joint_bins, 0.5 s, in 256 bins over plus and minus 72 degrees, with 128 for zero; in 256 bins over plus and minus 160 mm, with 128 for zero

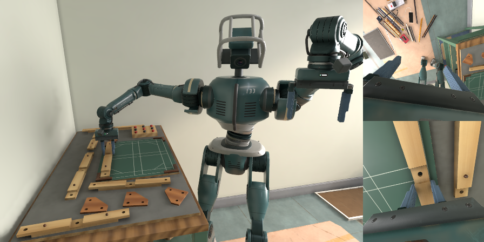R joints 77 112 -94 98 -87 71 -45, 230 -620 41, 2 -1 -100, 50 -87 2, 35. L joints 137 29 -124 68 -51 99 -151, 511 234 366, 0 0 -100, 0 -100 0, 110. Torso joints 381. Base. Camera 1185 81 529, -92 -29 -28, -30 95 -1

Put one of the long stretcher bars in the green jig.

127 126 127 126 127 127 128 0 128 128 128 128 128 128 128 255 128 128 128 128
